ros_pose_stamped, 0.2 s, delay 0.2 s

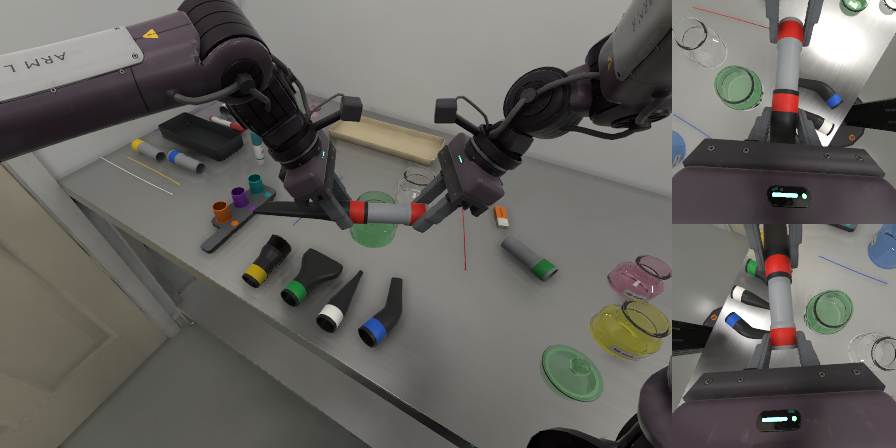R 435 -230 1018, 14 47 -87, 96 -30 0, 34. L 470 -116 1017, -15 -47 -87, -96 29 0, 35. Base. Camera 133 -20 1364, 66 -16 -73, -24 -97 0
right_pose: {position: {x: 0.4353, y: -0.2303, z: 1.0182}, orientation: {x: -0.778, y: -0.573, z: -0.205, w: 0.154}}
right_gripper: {position: 0.0345}
left_pose: {position: {x: 0.4705, y: -0.1157, z: 1.0175}, orientation: {x: 0.575, y: -0.778, z: 0.149, w: 0.205}}
left_gripper: {position: 0.0354}
base: {forward: 0.0000, left: 0.0000, turn_left: 0.000}

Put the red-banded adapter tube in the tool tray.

right_pose: {position: {x: 0.4353, y: -0.2294, z: 1.0182}, orientation: {x: -0.778, y: -0.574, z: -0.205, w: 0.154}}
right_gripper: {position: 0.0000}
left_pose: {position: {x: 0.4679, y: -0.1246, z: 1.0179}, orientation: {x: 0.575, y: -0.778, z: 0.150, w: 0.205}}
left_gripper: {position: 0.0000}
base: {forward: 0.0001, left: -0.0001, turn_left: 0.000}
